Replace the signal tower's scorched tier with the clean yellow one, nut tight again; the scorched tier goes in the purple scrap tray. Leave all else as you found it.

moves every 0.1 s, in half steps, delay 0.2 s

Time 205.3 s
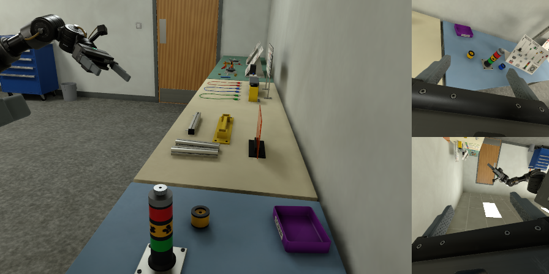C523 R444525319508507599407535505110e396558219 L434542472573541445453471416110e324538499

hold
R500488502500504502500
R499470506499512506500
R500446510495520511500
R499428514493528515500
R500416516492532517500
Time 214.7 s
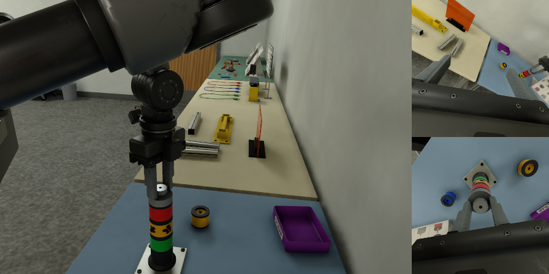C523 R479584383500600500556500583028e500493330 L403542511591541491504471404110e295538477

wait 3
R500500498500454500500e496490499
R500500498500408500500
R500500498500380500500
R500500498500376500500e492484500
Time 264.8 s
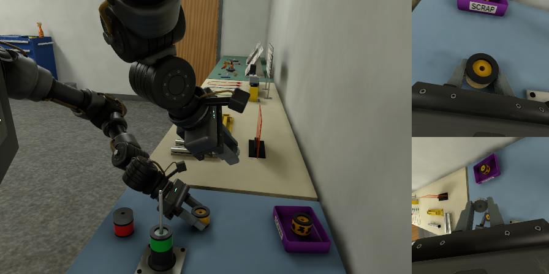C523 R515559380555571544502552414027e490468305 L504628417582555483480500402048e420576490

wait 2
L498474500
L498446498500502500500e511466515
L495420493500508500500e517444522
L491410484500516500500e521430525
L485410474500526500500e518424529
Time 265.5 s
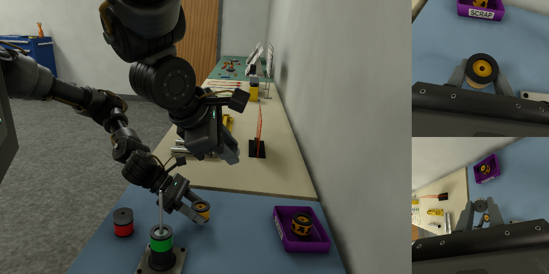C523 R515559380555571544502552414027e490468305 L504619417582554482478500402048e422571492

L481416465500536500500
L478420460500540500500
L477420458500542500500
L473420457502542502500
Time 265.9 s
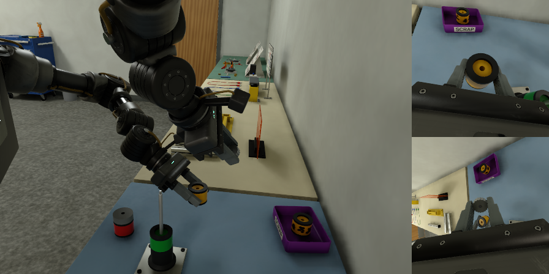C523 R515559380555571544502552414027e490468305 L501602411577554465459500409048e425557497

L473420457502544502500
L472420459500544502500
L473424457500542500500e511434505
L469432454500542500500e515438497
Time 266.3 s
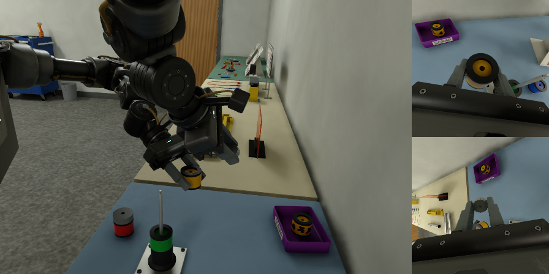C523 R515559380555571544502552414027e490468305 L496587403564554445435500424048e427543499

L465440445500542500500
L459452437500544502500
L454462430500542500500
L452474430500540500500
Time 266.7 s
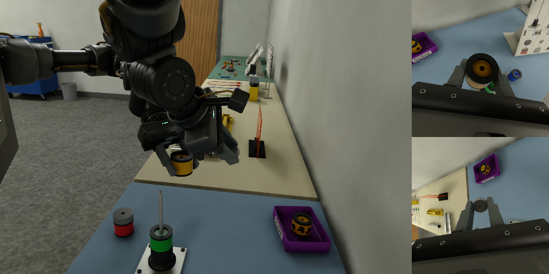C523 R515559380555571544502552414027e490468305 L489575392546554430416500445048e431532498

L454484432500538500500
L468508452498526500500
L483530476498514500500
L494532492
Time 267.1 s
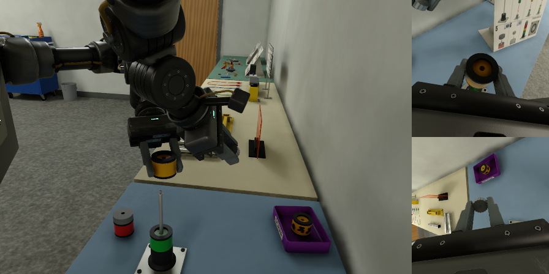C523 R515559380555571544502552414027e490468305 L481572380528555421406501467048e437531493

hold
hold
hold
hold
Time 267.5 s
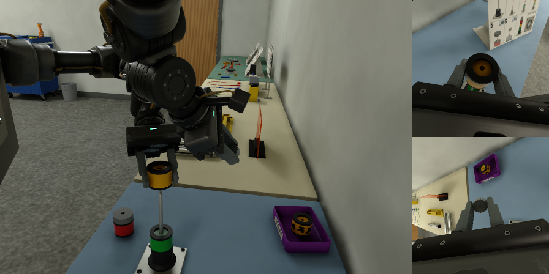C523 R515559380555571544502552414027e490468305 L480576379526554420405500469048e437534492

L500508500
L500516502
L500522502
L500524500e500508498
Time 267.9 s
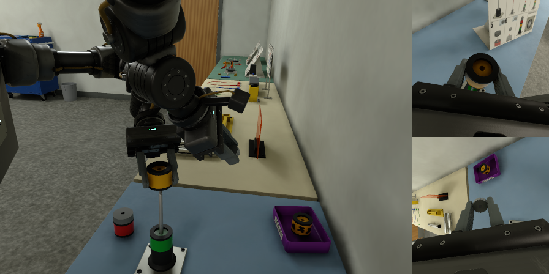C523 R515559380555571544502552414027e490468305 L480578379526554420405500469048e437536492

L500536500502500500500e500516498
L500546500
L500560500
L500562500
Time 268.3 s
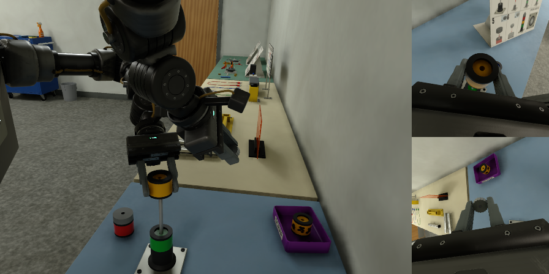C523 R515559380555571544502552414027e490468305 L480584379526555421405500469048e437539492

L500564500
L498566500
L498562500
L500556500
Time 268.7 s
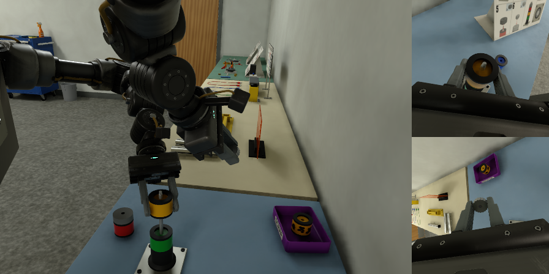C523 R515559380555571544502552414027e490468305 L480597379526555420405500469048e436549491

L500542500
L498530500
L498514500
hold
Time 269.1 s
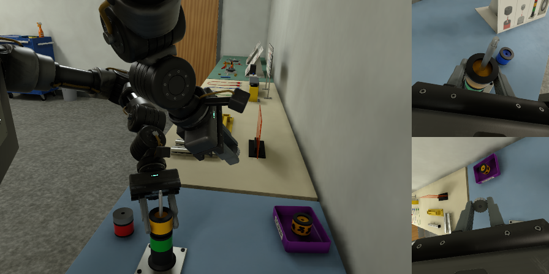C523 R515559380555571544502552414027e490468305 L480606379526555420405500469048e435555490

hold
L500502500500500500526
hold
hold
hold
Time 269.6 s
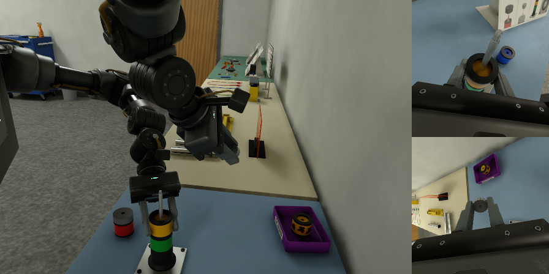C523 R515559380555571544502552414027e490468305 L480607379526554420405500469055e434556490

hold
hold
L496490509
L489478528e484474523
L482464551
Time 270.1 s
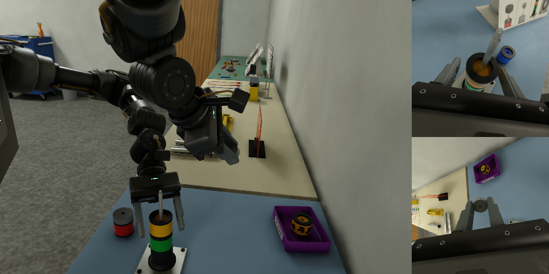C523 R515559380555571544502552414027e490468305 L480607379526554420405500469074e434556490

L476456568
L466460576500500500508
L452474584502500502500
L436496582505500503500
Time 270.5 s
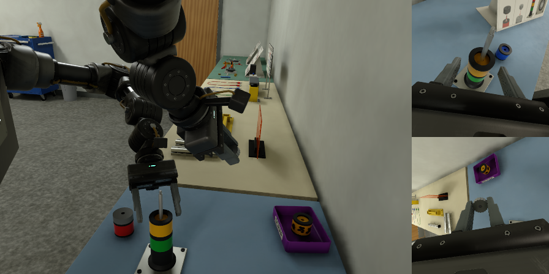C523 R515559380555571544502552414027e490468305 L477600389527554420405500468074e425548500

L424512581
L419524578506502501500e403484546
L416530579507502504500
L422530574507500504500
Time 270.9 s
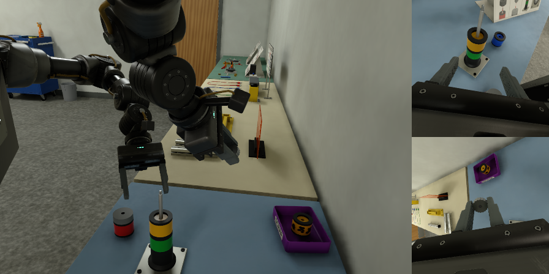C523 R515559380555571544502552414027e490468305 L464599405526557422405500468082e407545510

L423538567507500504500
L444544541
L474544504
L499536485
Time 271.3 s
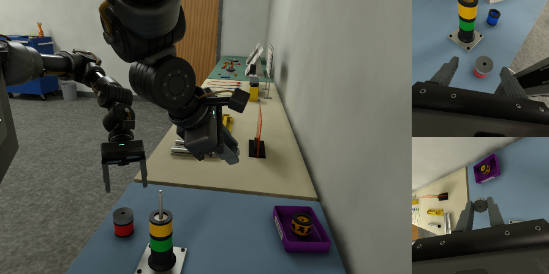C523 R515559380555571544502552414027e490468305 L449606420525561425405500468082e390543515

L505520485
hold
hold
hold
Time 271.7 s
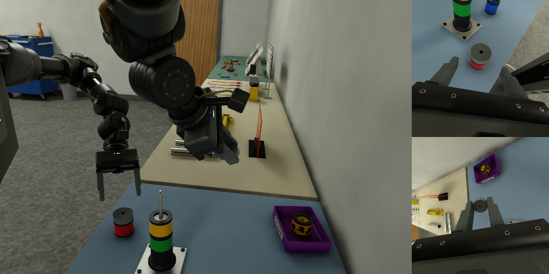C523 R515559380555571544502552414027e490468305 L448612418525561425405500468082e391547514

L504516491
L509534479
L512552464
L514558456
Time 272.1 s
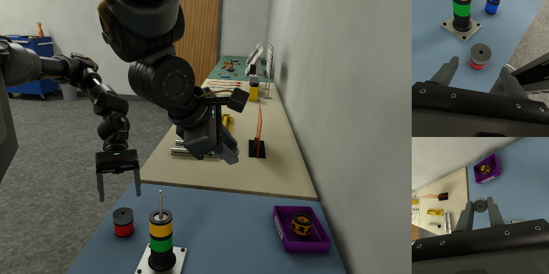C523 R515559380555571544502552414027e490468305 L448613417525561425405500468082e394549513

L515554452
L515544454e545538473
L512532464
L508524473
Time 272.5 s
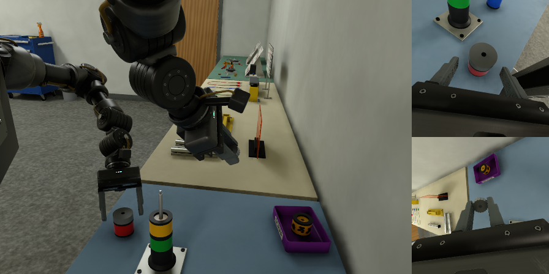C523 R515559380555571544502552414027e490468305 L451624409524561425405499469082e402558508

L504512484
hold
hold
L500500500502500498460
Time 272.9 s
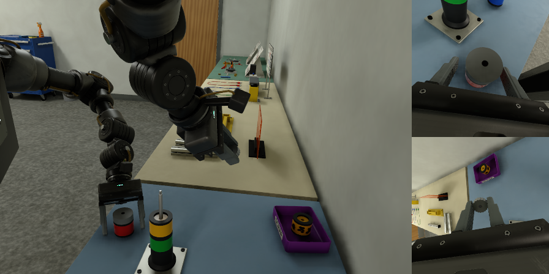C523 R515559380555571544502552414027e490468305 L452628404525561425405499468082e405561506

L500500500502500500460
L500500500500500500460
L500500500500500500460
L500500500500500500460
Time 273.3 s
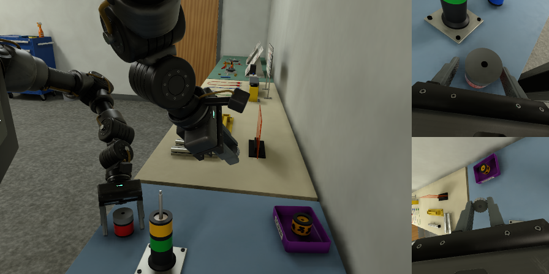C523 R515559380555571544502552414027e490468305 L452628404525562425405500468065e406561506

L500498500500500500460
L500498500500500500490
L500498500500500500490
L500500500500500500490
hold
